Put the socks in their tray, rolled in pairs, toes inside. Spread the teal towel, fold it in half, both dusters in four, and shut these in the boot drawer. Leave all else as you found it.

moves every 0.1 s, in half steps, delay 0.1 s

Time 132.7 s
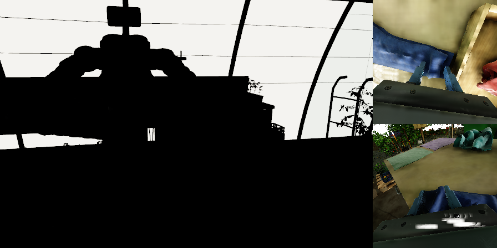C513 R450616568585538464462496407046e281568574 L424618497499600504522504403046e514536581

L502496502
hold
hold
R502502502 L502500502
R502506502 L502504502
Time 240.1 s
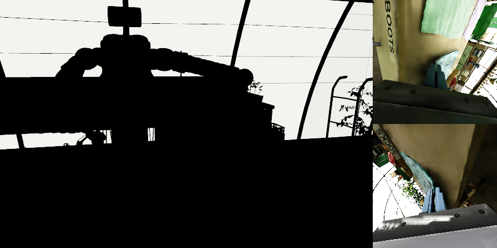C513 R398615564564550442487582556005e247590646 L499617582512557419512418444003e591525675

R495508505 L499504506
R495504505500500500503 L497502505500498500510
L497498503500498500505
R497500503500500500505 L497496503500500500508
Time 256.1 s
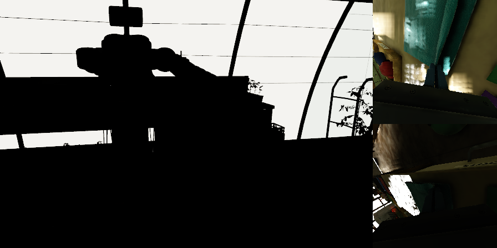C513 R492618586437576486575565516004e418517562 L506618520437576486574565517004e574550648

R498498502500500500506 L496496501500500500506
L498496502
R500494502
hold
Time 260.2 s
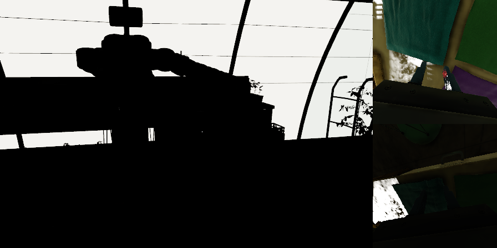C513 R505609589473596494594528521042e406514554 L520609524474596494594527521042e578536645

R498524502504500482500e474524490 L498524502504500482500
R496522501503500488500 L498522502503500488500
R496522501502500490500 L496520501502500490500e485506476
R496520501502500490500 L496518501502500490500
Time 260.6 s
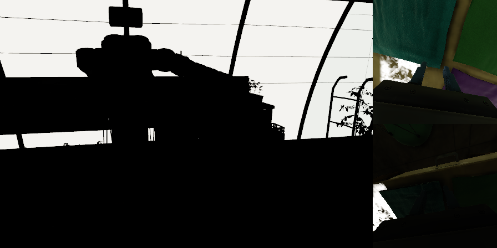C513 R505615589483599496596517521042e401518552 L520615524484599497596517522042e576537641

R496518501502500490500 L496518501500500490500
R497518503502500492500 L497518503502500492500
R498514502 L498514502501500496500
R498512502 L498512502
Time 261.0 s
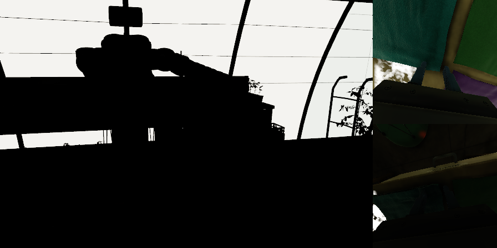C513 R504619589488599498597512521042e398520551 L519619524489599498597511522042e575537639

R500510502 L498510502
R500508502 L498508502
R498506502 L498506502
R498504502 L498504502
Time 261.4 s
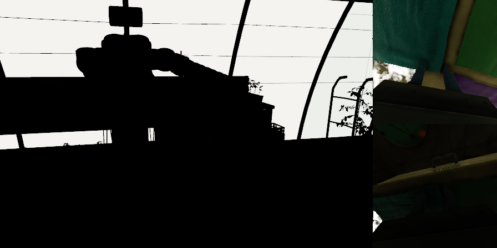C513 R504622589488599498597512521042e399522551 L519622524489599498597511522042e575538639

R498502502
hold
hold
R496502501500500500495 L496500501500500500495
R492502500500500502490 L494500501500500502490
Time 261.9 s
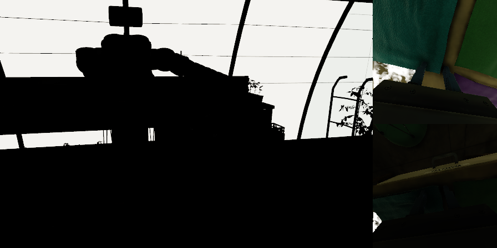C513 R504622589488599497597512521042e399523552 L519622524489599498597512522042e574539639

R490502500499500504500 L492500500
R492500500499500504494 L492500500499500504485
R492500498499500504500 L492500500499500504500
R492502498499500504495 L494500501499500504495
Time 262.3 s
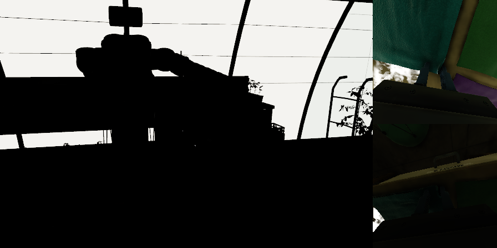C513 R503622588486599497597514521026e399523552 L518622524486599497597514522027e574539639

R490500500499500506500 L492500500499500506500
R490500500499500506494 L491500502499500506493
R492502500499500506500 L491500502499500506500
R490502500499500506492 L490500500499500506492
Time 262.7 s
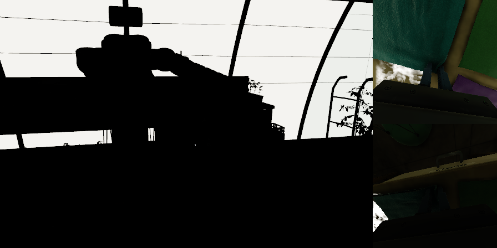C513 R502622588482598496596518521016e400522552 L517622524482598496596518521016e574540640

R488500499499500504492 L488500499499500504492
R486500499 L488500499500500502495
R488502499 L490500500
hold
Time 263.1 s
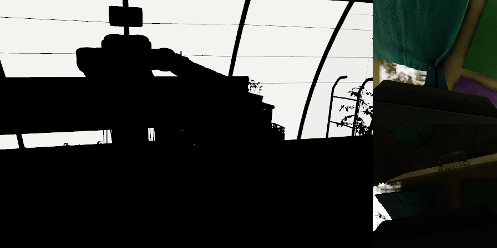C513 R500622588480598496596521521008e400522552 L515622523480598496595521521003e574541640

L495502503
hold
hold
R490482500499500504500 L488482499499500504500
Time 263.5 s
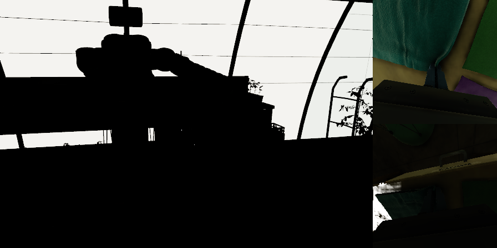C513 R500622587480598496596521521008e400522552 L515622523480598495595521521003e574541640

R482462498496500507500e510478500 L480464498499500506500
R476452497496498509495e509468498 L474452496498500508500
R472450498498498510500e503472497 L468448495498500510500
R464448496498500508500e492476492 L462448494498500510500
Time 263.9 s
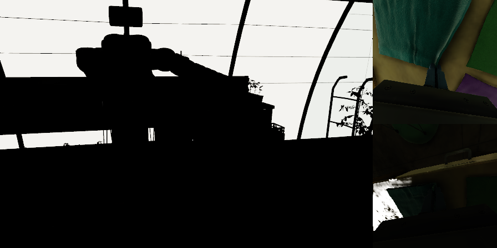C513 R496614586474596493594527521003e399515550 L510614522475597494594526521003e575539640

R459448493498500508500e482472488 L457450492498500508500
R451450491499500506500e474472486 L451452491499500506500e489496475
R449452491499500506500e472474486 L447452490498500508500
R447458490498500508500e469474485 L447456490498500508500
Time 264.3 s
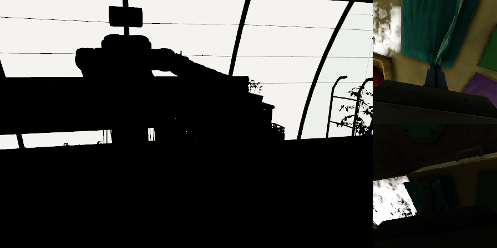C513 R487604584470595492593531521003e393507547 L501604520470595493593531521003e574537636

R447464490e470482487 L446464492499500506500
R451470491499500504500e466482486 L451468491499500504500
R453472491 L453470489
R454480494 L457480492
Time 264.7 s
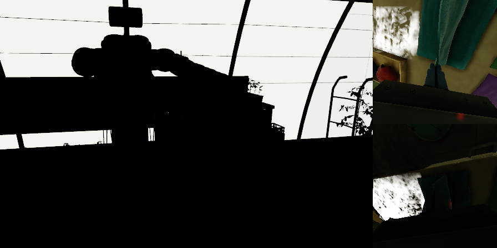C513 R476598582467594492592534521003e385502543 L491598518467594493592534521003e571538632

R459478493 L457478492e478498470
R459484493 L457484492
R462488494500500502500 L462488494
R474494496 L476494497
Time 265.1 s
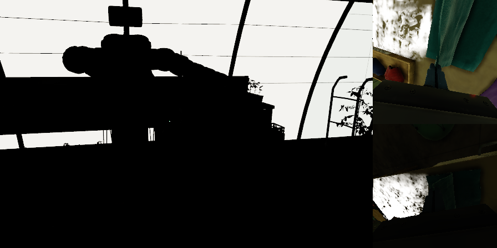C513 R468595580467594492592534521003e377498541 L483595516467594493592534521003e568537627

L490494500
hold
R499498504
hold
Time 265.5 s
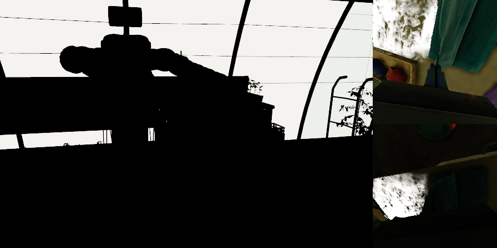C513 R467594580466594492591535521003e376498541 L482595515467594493592534521003e567537626

hold
hold
hold
R482468498501500496500 L482468498501500496500
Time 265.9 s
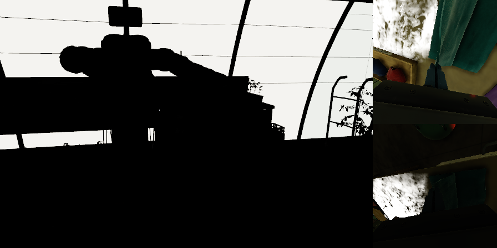C513 R467594580466594492592535521003e376498541 L481595515467594493592534521003e567537626

R464442494502500492500 L464442494501500494500
R455432492502502490500 L453430491500500492500
R456438494504500493500 L454438494502500490500
R462444494504500493500 L461444493502500490500
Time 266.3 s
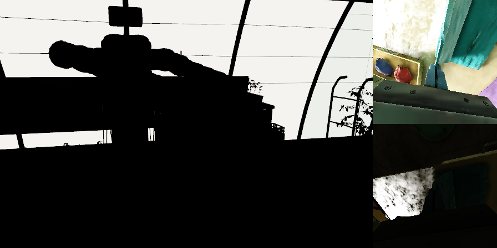C513 R460584579472596493593529521003e366493539 L475584514472596493593529521003e565534621

R466452494502500492500 L464452494502500490500e471476455
R464460494502500492500 L464458494502500492500
R464462494501500494500e448482496 L466462494501500494500
R466464494501500494500e448484496 L464466494501500494500
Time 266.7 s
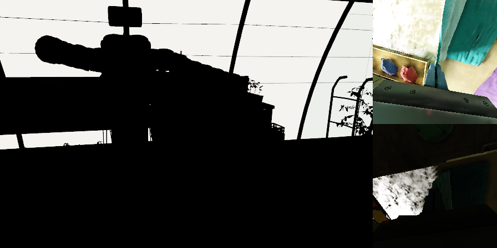C513 R453574577477597495595523522003e354488537 L467575512478597495595523522003e561528613

R468468497501500494500e449490497 L466470494502500492500
R466478496501500494500e453496500 L466476494502500492500
R470488495501500494500 L470486497501500494500
R470500495 L470500495501500496500
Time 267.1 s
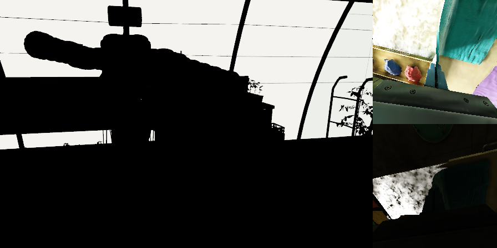C513 R446569576482598495596519522003e341484537 L460570511483598496596518522003e555525606

R472510496 L471510493
R474524496500500498500 L474524496
R482528498 L482528500
R496528501499500506500 L495526503497500505500
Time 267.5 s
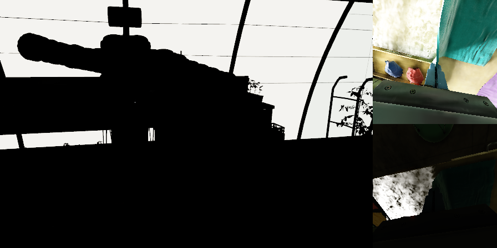C513 R441573574483598496596518522003e336487537 L455574509483599496596517522003e551527603

R511524505497500512500 L511524507497500512500e510522519
R528520511497500514500 L531520509496500516500
R540520513495500515500 L541520511496500516500
R544522512495500515500 L544522512496500516500
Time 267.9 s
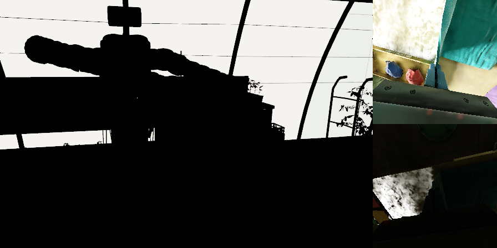C513 R446579576473596494594528521003e349489537 L460580511474596494594527521003e557531610

R544520512496500516500 L544520512496500516500
R542524512497500514500 L542524512496500516500
R541526511497500514500 L541524511497500514500
R542528512497500514500e583520515 L542528512497500514500
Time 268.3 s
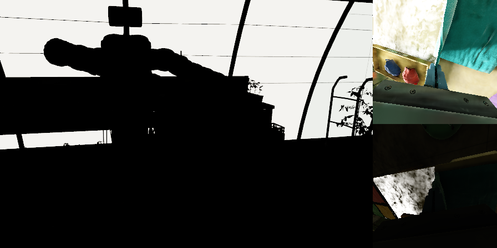C513 R455584577464593492591537520003e362491538 L469585513464593492591536520003e562535618

R546530513497500514500 L546530513495500515500
R550530513495500513500 L550530513495500515500
R548534515495500513500 L548532513497500514500
R548534513497500514500 L546530513497500514500
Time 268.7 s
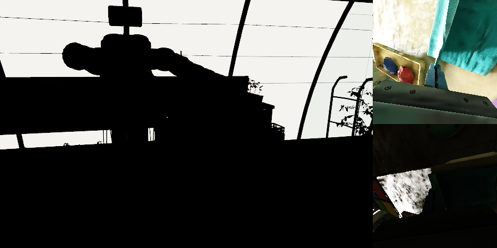C513 R465591580454588490586547519003e379495541 L480592515455589490587546519003e568540629

R544532512497500514500 L544532512497500514500e513520534
R544532512497500512500 L546534513497500512500
R542532512496500509500 L542532512497500512500
R544534512496500507500e570536534 L544534512498500510500
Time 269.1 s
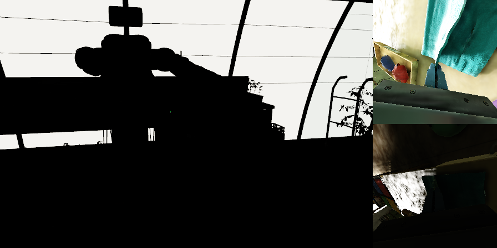C513 R475598582446584488582555518003e395501547 L490599517447584488582554518003e572543638

R544536512498498508500e568532536 L542534512498500510500
R542536512498498510500 L542534512498500510500
R539532511498500510500 L539532511498498508500
R523520507 L523518507
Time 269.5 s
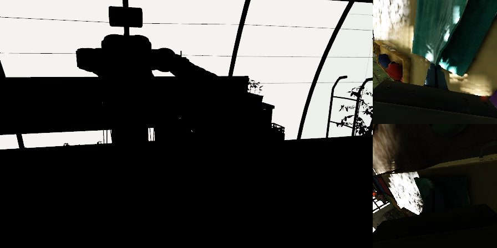C513 R486607584440579487577561517003e411509556 L501608520441579487577561518003e574548646

L507506504500500502500
R496496501
L496496501
hold
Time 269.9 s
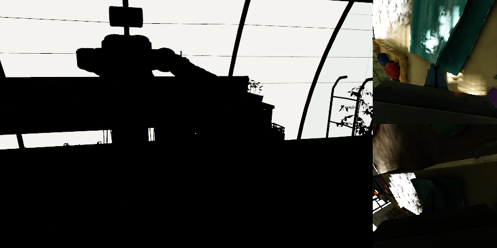C513 R487609585440579487577562517003e412510556 L502609520440579487577561518003e574548647

R500498502
R502498502
R502498502 L500496502
L500496502
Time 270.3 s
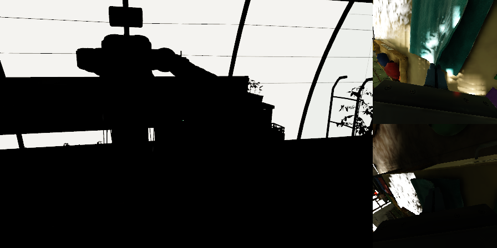C513 R488609585440579487577562517003e412510557 L502609520440579487577561518003e574548647

hold
hold
R503506503497500503500 L502504502500500502500
R509514504 L507512504499500504500
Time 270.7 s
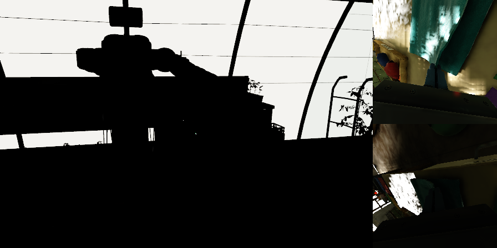C513 R488609585439578486576562517003e413510557 L502610520440579487577562518003e574548647

R513518505499500506500 L511516505499500506500
R513516505 L511516505497500505500
R511518507499500504500 L509516504
R509516504499500504500 L509514504499500504500
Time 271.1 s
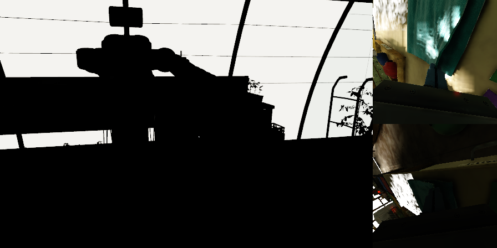C513 R491614586437576486574565516003e417514561 L505614521437577486575564517003e574551649

R511516505499500506500 L509514504499500506500e491512496
R511514505 L509514504499500506500
R507510504 L505508503
hold
